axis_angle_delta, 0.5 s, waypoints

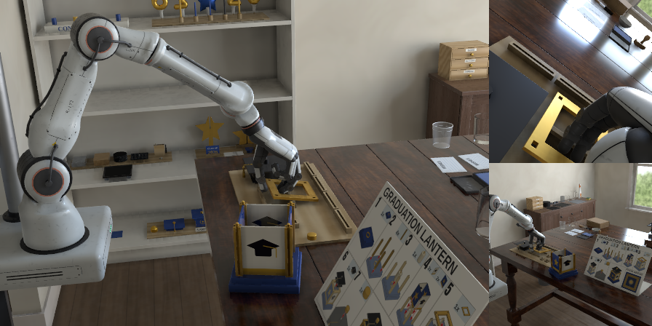R 652 185 40, -13 0 -99, 99 3 -13, 30, tips 21 41 176, 34 92 177, 9 92 178, -14 57 94, -30 56 85. Base. Camera 405 -1478 778, 9 93 -37, 99 -12 -4

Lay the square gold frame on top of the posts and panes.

position: 0.0 0.0 0.0; gripper: 1.9; thumb: 0.0 0.7 0.0; index: 0.0 -0.5 0.0; middle: 0.0 -0.7 0.0; ring: 0.0 0.0 -0.1; little: -0.1 0.0 -0.1
